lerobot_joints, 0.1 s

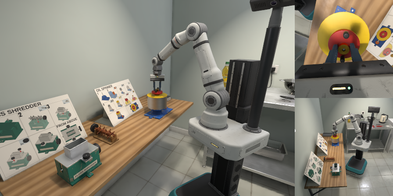R joints 77 19 107 0 54 43, 168 -478 216, 0 -1 -100, 86 -50 1, 33. Torso joints 485. Base. Camera 797 574 542, -43 -85 -31, -89 46 -2
{"j1.pos": 77.2, "j2.pos": 18.5, "j3.pos": 106.7, "j4.pos": -0.1, "j5.pos": 54.1, "j6.pos": 43.2, "grip.pos": 30, "t1.pos": 484.7, "forward.pos": 0.0, "left.pos": 0.0, "turn_left.pos": 0.0}

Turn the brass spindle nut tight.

{"j1.pos": 77.1, "j2.pos": 18.6, "j3.pos": 106.5, "j4.pos": -0.3, "j5.pos": 54.3, "j6.pos": 42.9, "grip.pos": 30, "t1.pos": 484.6, "forward.pos": 0.0, "left.pos": 0.0, "turn_left.pos": 0.0}
